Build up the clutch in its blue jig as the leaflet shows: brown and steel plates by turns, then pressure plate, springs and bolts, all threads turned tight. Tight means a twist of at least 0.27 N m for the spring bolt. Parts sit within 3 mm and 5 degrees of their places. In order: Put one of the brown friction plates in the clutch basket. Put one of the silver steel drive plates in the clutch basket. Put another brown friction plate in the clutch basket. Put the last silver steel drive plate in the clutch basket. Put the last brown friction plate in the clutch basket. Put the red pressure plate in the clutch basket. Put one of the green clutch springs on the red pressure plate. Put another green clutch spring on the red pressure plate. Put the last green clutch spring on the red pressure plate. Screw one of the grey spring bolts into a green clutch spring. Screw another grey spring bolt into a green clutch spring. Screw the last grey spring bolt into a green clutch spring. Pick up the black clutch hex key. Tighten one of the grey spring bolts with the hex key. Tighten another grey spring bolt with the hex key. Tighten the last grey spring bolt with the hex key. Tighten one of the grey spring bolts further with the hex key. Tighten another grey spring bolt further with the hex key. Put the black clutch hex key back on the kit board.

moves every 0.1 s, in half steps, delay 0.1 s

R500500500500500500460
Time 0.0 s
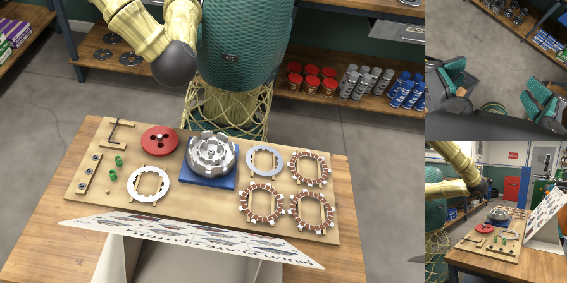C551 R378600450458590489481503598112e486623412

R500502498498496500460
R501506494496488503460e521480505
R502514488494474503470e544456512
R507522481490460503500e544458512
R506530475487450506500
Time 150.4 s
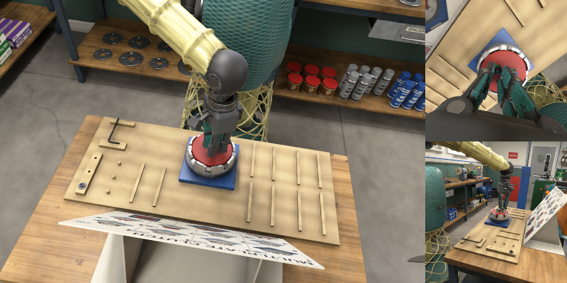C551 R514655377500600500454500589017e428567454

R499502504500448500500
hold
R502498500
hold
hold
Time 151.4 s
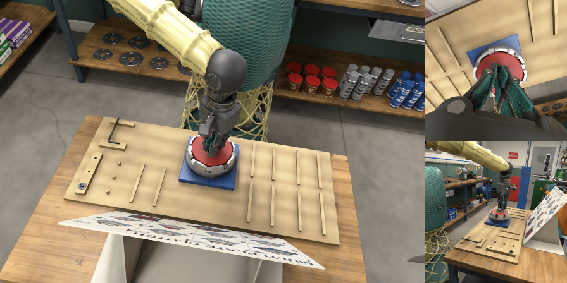C551 R514655378500600500427500569008e423573452

R502500498500538500500
R505498495498582500500e530464512
R505498493498608502500
R503498492498616502500
R501498492498618502500e552446523
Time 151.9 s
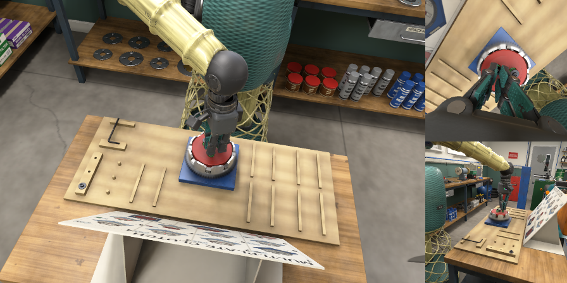C551 R514655377500600500481500598008e429567454

R499498492498620502500e554450522
R495498493500620502500e560448524
R493498495498618502500e565446527
R493498497498618502500
R492498497500618502500
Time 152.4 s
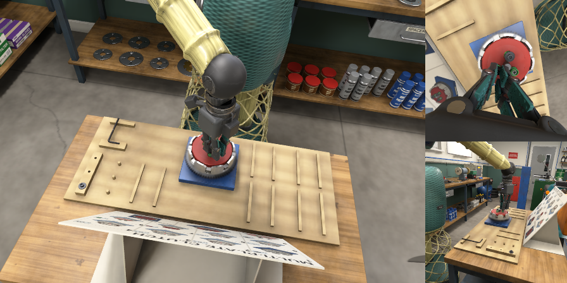C551 R514655374501600500579499561008e443553460

R490498499501618504500e581452529
R490498503501618504500e585454530
R491498505501618504500e591458531
R491498507501618504500e595464530
R493498509501618504500e602468532
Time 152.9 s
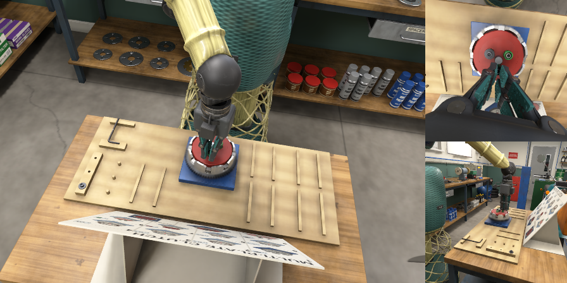C551 R511656374501600500590499457008e464541468

R494498511500618502500e606472531
R496498511500618502500e609478528
R498498512501616504500e611486526
R499498508501584504500
R501498506500536502500
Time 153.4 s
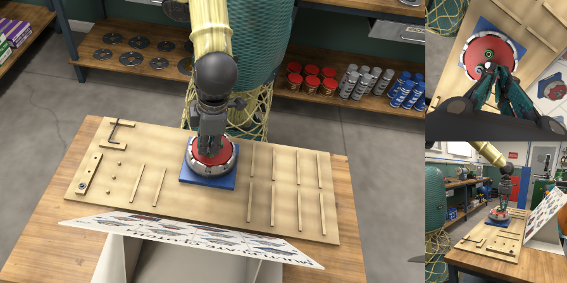C551 R510656376501600500505500400008e490535476

hold
hold
R500498502502500500510
hold
hold
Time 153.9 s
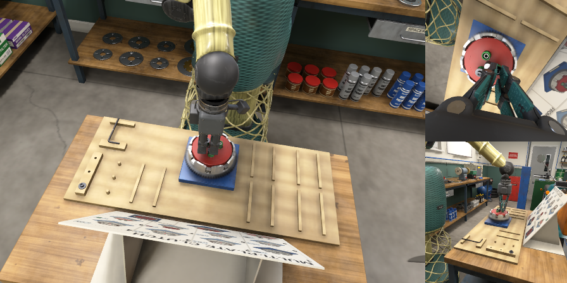C551 R510655376500600500496500400014e495535477

hold
R500498500
R500494500
R494490501500502500500
R479484497500512502500
R459480494500528502500
